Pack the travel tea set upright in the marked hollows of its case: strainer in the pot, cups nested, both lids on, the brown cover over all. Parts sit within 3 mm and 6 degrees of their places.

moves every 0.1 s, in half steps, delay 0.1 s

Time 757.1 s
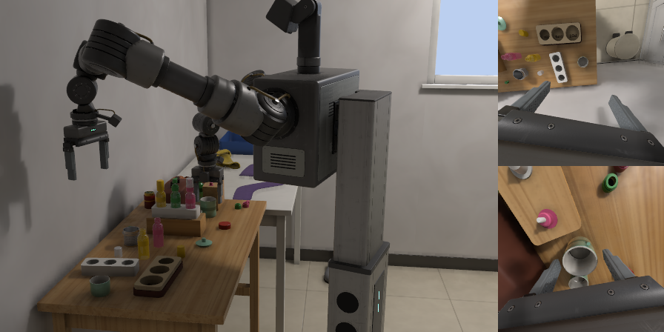C515 R463668760501600499596499471079e508564779 L396598609500600500454500411110e428516558

hold
hold
hold
R501500501500500500472
hold
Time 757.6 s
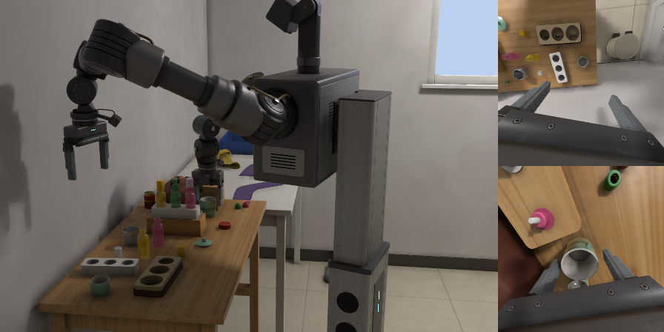C515 R463670760501600499596499471079e508565779 L396598609500600500454500411110e428515558

hold
hold
hold
hold
R500492500
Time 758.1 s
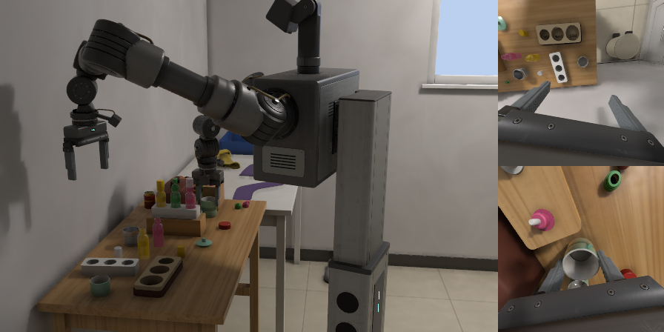C515 R463670760501600499596499471059e508565779 L396598609500600500454500411110e428516558

R500478500500500500490
R499452499500508500500e504462504
R499424499500520500500
R499404493501528501500
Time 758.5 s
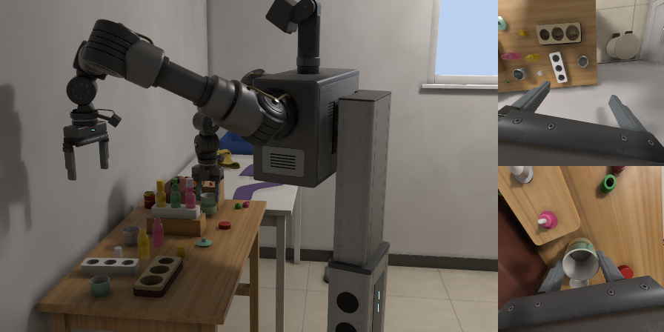C515 R463664760501600499595499467058e509562780 L396598610500600500454500411110e428516558

R501404483500530500500
R504420462501532499500
R506446435501534499500
R514468410500534500500
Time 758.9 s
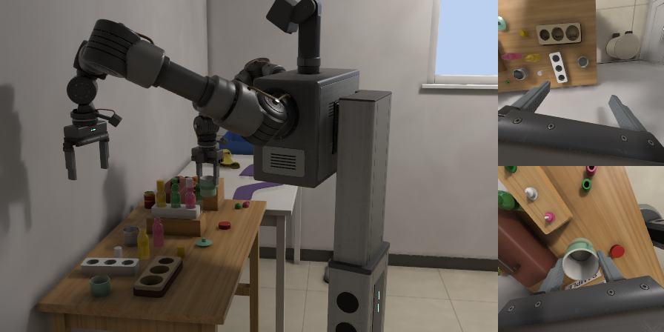C515 R463647755500600500585500448058e511552781 L396598610500600500454500411110e428516558

R521480395500534500500e468490473
R530486390499536499500
R533490387499538499500e455488462
R530496390499538499500e448484450
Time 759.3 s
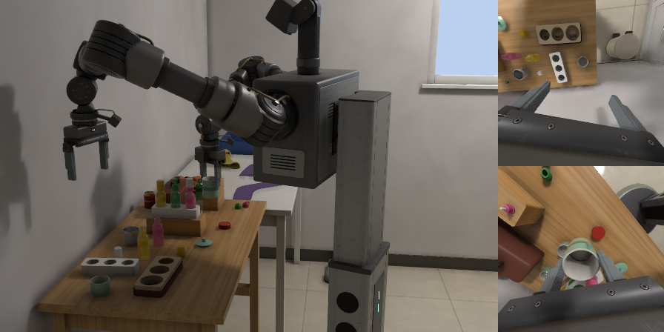C515 R467644735500600500571500429058e505550776 L396598609500600500454500411110e428516558

R525506389500538500500e438494437
R515516390500538500500e437512433
R498520389500538500500
R479524395499538499500
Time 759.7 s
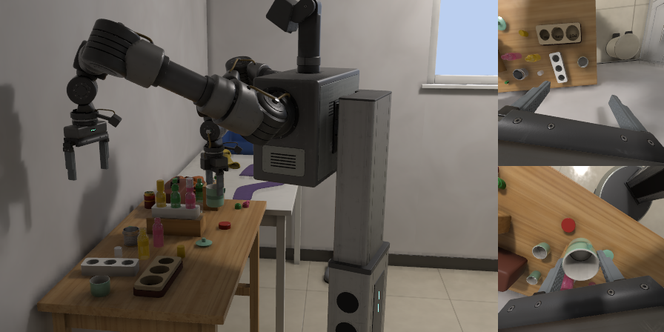C515 R471646710501600500548500412058e490550761 L396598609500600500454500411110e428515558

R456526403500538500500
R440528414499536501500
R430532428499534501500
R438532448499528501500e471524437
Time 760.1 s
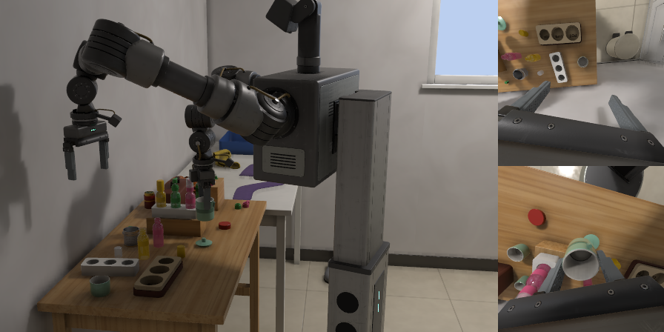C515 R462651695501600500528500404058e482556748 L396598609500600500454500411110e428515558

R452526468500520500500e479520452
R473516484501512501500e489514472
R489506497e496506490
R497500500
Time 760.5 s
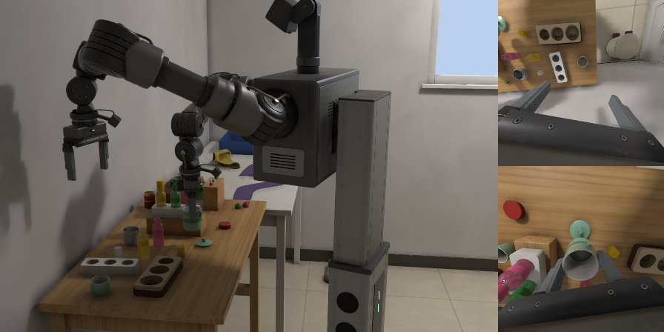C515 R454655689501600500515500401058e477560738 L396598609500600500454500411110e428516558

hold
hold
hold
B500500507
B500500519
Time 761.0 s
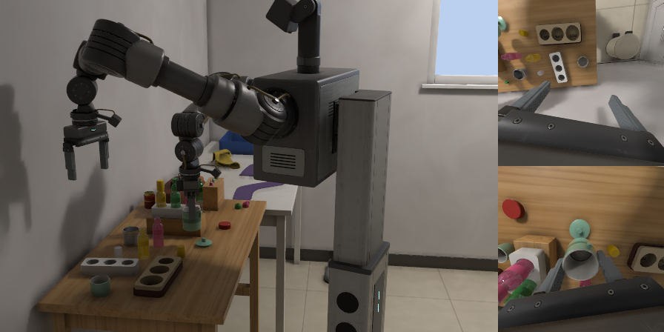C515 R454655689500600500515500401058e477560738 L396598609500600500454500411110e428515558

B500500534
L500500494 B500500548
R500498494 L500500492 B500500559
R500498494 B500500568
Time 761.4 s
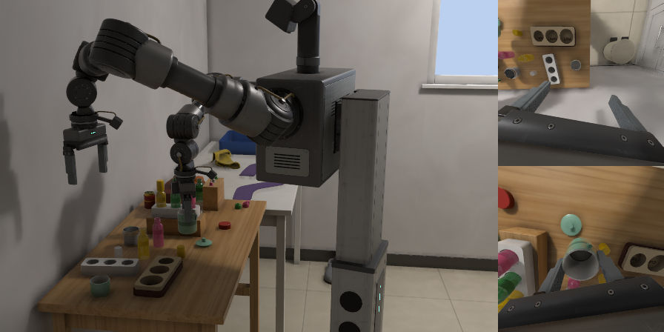C515 R450655680500600500524500403058e469560731 L399598597500600500462500407110e435515548

B500500572
L503498500 B500500575
B500500573
B500500570
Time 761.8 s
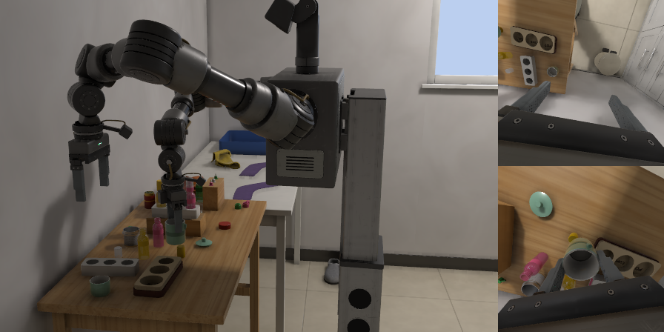C515 R443655657501600500543500410058e451560711 L411598565500600500482500402110e457515525

B500500563
B500500553
L500500503 B500500541
B500500527
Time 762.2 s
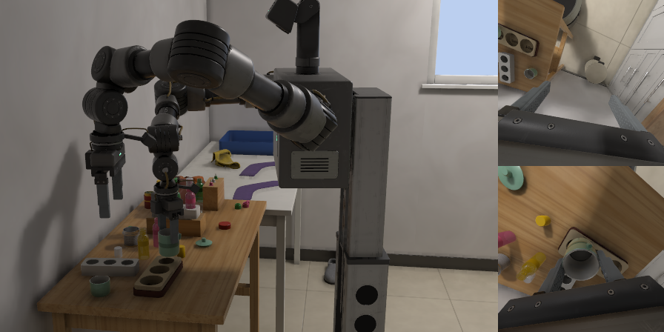C515 R442655635500600501561500421058e438560688 L430598537500600500503500400110e483515507

L498500507 B500500512
R500500506
L497498505
hold
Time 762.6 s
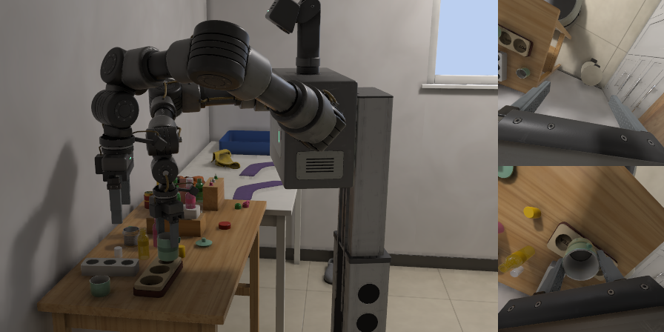C515 R442655631500600501564500423058e437560686 L433598534500600500506500400110e486516506

R500498500
hold
hold
hold
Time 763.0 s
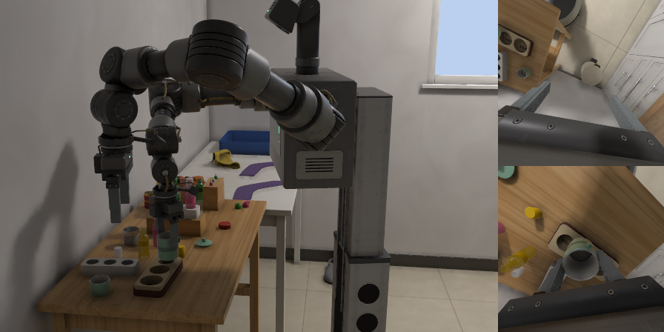C515 R442655632500600500563500423058e437560686 L433598534500600500506500400110e486515506

hold
R495500488500504500500
R487498471500508500500
R479498444500516500500
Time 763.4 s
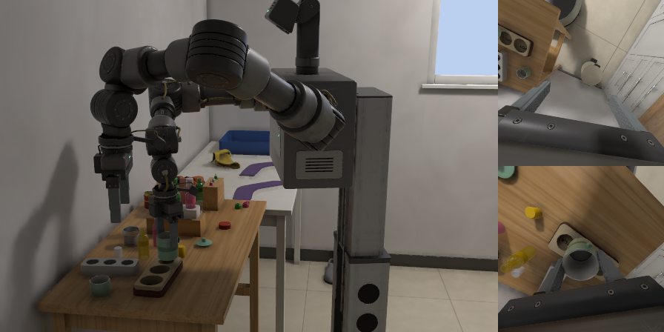C515 R442655631500600500563500422058e437560686 L433598534500600500506500400110e486515506

R470500425500522500500
R466506417500524500500
R468510422499522501500
R476514446500514503500
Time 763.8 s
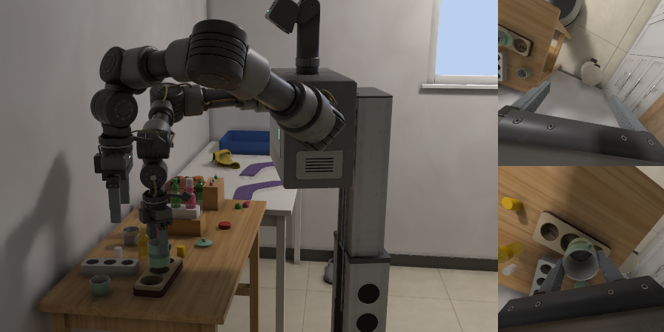C515 R435656616501600501551500414058e441563670 L433598534500600500506500400110e486515506

R486518469500508503500
R493512490499504501500
hold
hold
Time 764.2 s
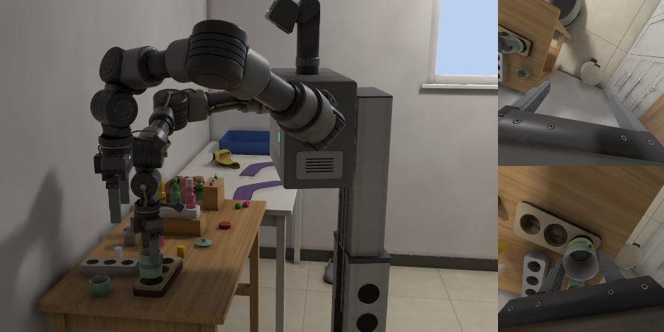C515 R433659611500600501546500411058e443565665 L433598534500600500506500400110e486515506

hold
hold
R501510499
R503520500
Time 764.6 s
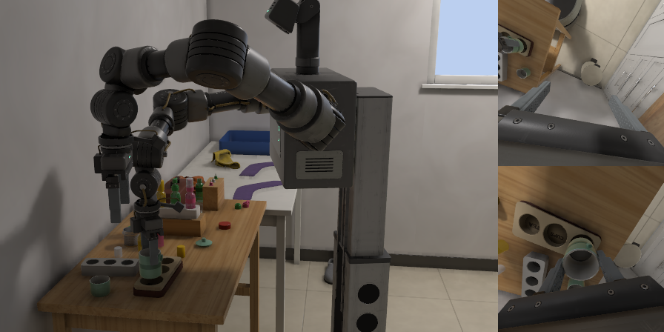C515 R433659611500600500546500411058e443565665 L433598534500600500506500400110e486515506

R501526501
R501524501
R500522500
R501522501
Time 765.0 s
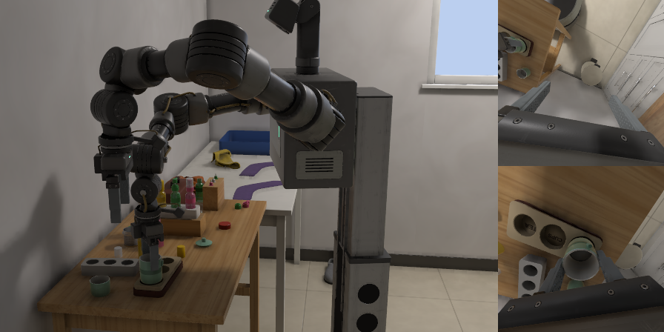C515 R433663611500600500545500411058e444569665 L433598534500600500506500400110e486515506

R500522500e503510492
R500522500e503508489
R500514500
R501508501
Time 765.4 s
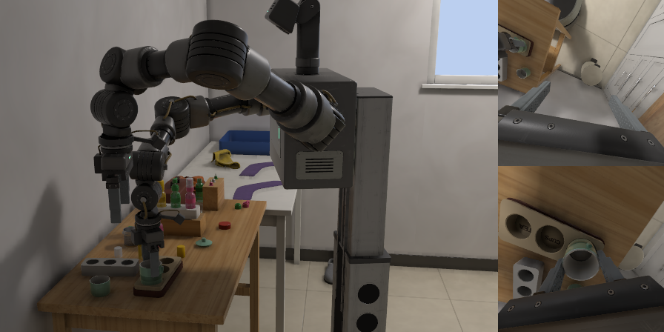C515 R433668611500600500545500411058e445571664 L433598534500600500506500400110e486516506

hold
hold
R501502501503500500515
hold
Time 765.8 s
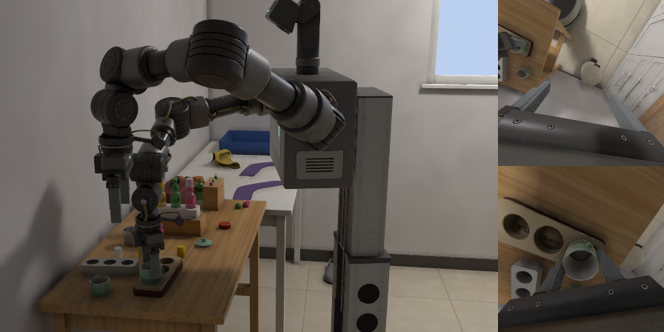C515 R433669611500600499546499411058e445571664 L433598534500600500506500400110e486515506

hold
hold
R500498500
hold
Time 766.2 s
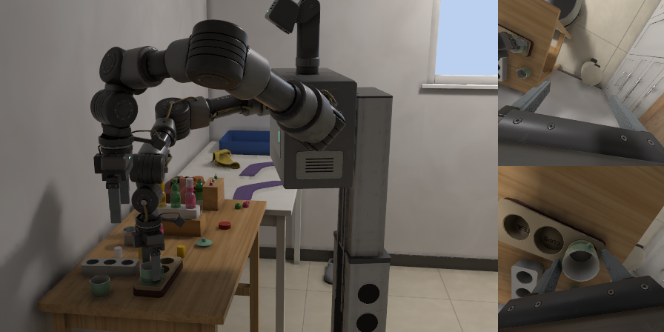C515 R433669611500600501546500411073e445572663 L433598534500600500506500400110e486515506

hold
hold
R500490500
R500476500
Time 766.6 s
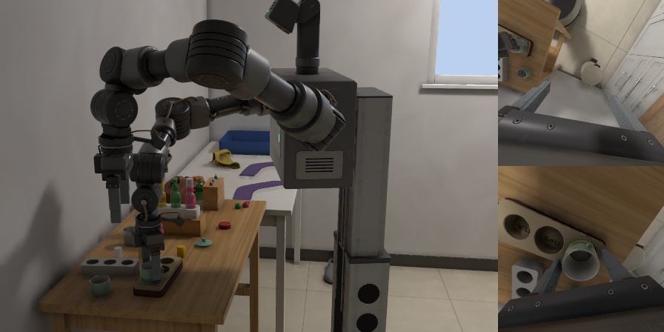C515 R433668611500600501546501411073e445571663 L433598534500600500506500400110e486515506

R498454504
R498430507
R493424522
R485438543
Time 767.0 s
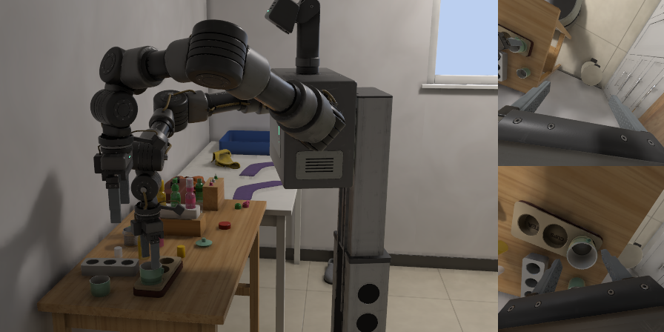C515 R433658611500600500546500411073e444566665 L433598534500600500506500400110e486515506

R473464569
R467484592e474478588 Le501500499
R462496604e475484595
R460500611e477490601
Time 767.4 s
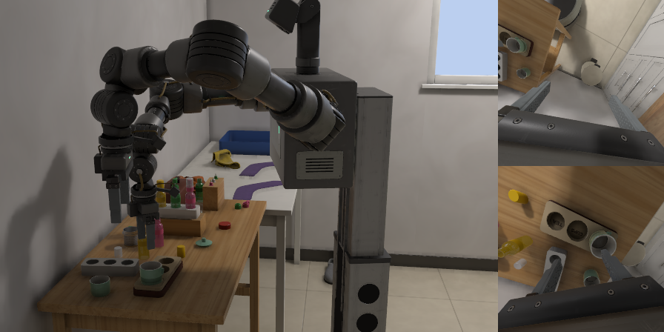C515 R428652625500600501546501411073e439559677 L433598534500600500506500400110e486515506

R461500610e482492600
R461500610500498500500e489488599
R463500608
R461502607
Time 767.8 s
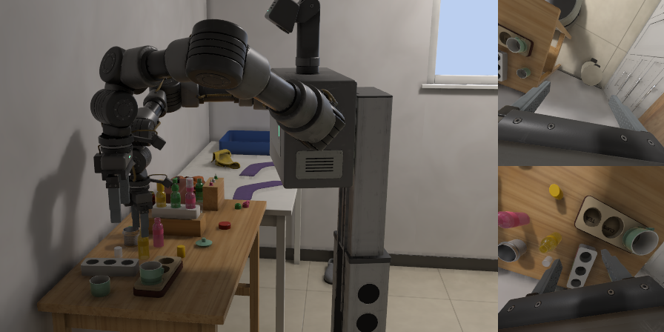C515 R420652647500600500546500411073e436557697 L433598534500600500506500400110e486515506

R461502607
R458502610
R461508607e510492577
R463520606
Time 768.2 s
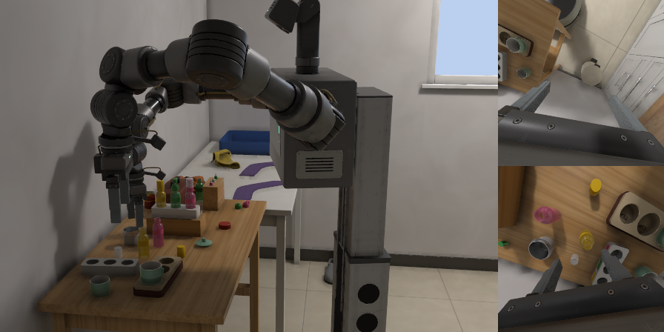C515 R412652668500600500546500411073e436556715 L433598534500600500506500400110e486515506

R466534597
R471548585
R475548568
R483538547
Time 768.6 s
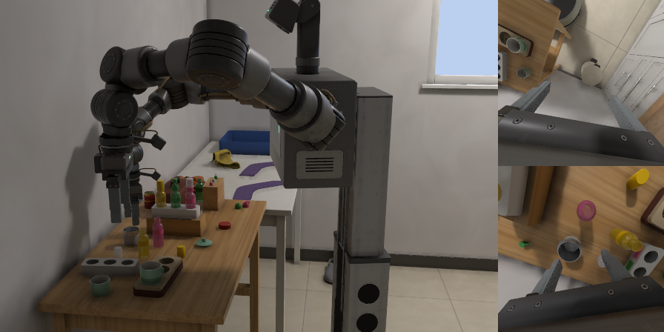C515 R406659686500600500546500411073e439559727 L433598534500600500506500400110e486515506

R490522525
hold
hold
hold
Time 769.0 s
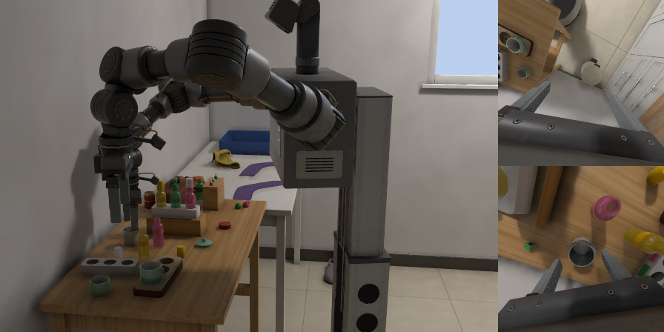C515 R404664691500600500546500411073e440562729 L433598534500600500506500400110e486515506

hold
R500510500
R499522499
R499528499
R499524499
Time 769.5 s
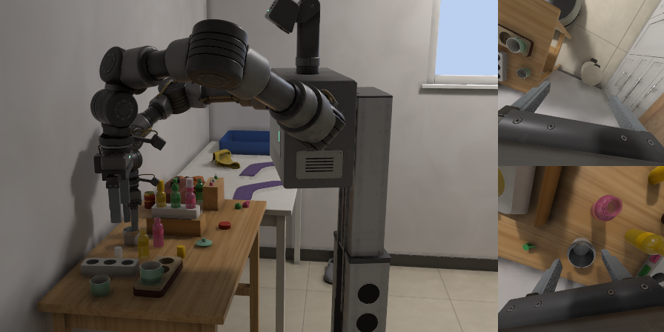C515 R404665691500600500546500411073e440564729 L433598534500600500506500400110e486515506

R500516500
hold
hold
hold
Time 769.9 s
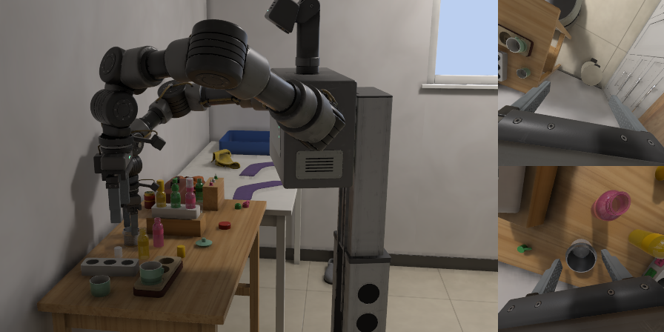C515 R404669691500600500546500411073e439566728 L433598534500600500506500400110e486515506

R500500500500498500469
hold
hold
hold
hold
